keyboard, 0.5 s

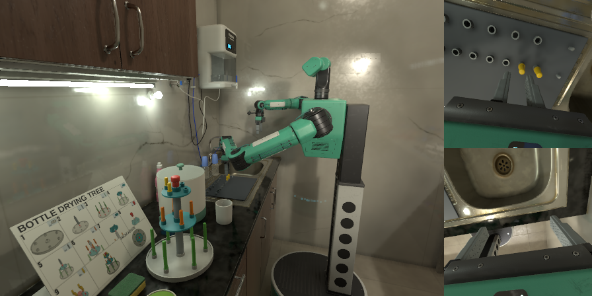R 293 321 1887, 0 100 -1, 35 1 94, 110. L 26 529 1520, 0 100 -1, 30 1 95, 26. Base. Camera 609, 0 23 97, 100 2 0

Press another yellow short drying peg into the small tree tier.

L> f3 w9 e1
